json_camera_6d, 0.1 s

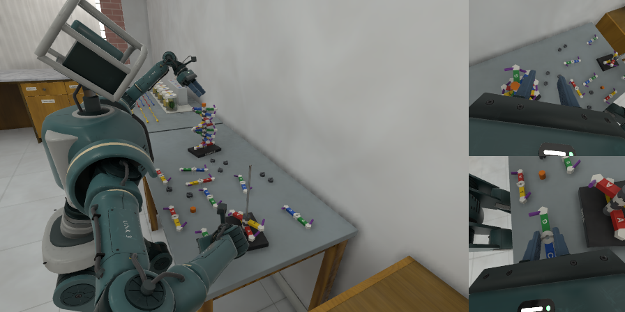R -74 261 764, -34 30 89, 90 -16 40, 24. L -163 -308 1218, 67 72 19, -23 44 -87, 44. Base. Camera 1429, 4 -89 -46
{"right": {"position": [-0.074, 0.261, 0.764], "rotation": [-0.265, -0.939, 0.219, 0.904, -0.163, 0.395], "gripper": 0.024}, "left": {"position": [-0.163, -0.308, 1.218], "rotation": [0.707, -0.538, -0.460, -0.229, 0.441, -0.868], "gripper": 0.044}, "base": [0.000, 0.000, 0.000]}

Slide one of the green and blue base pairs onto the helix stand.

{"right": {"position": [-0.029, 0.234, 0.733], "rotation": [-0.176, -0.952, 0.251, 0.955, -0.103, 0.279], "gripper": 0.015}, "left": {"position": [-0.163, -0.308, 1.218], "rotation": [0.707, -0.537, -0.460, -0.229, 0.442, -0.868], "gripper": 0.044}, "base": [0.000, 0.000, 0.000]}
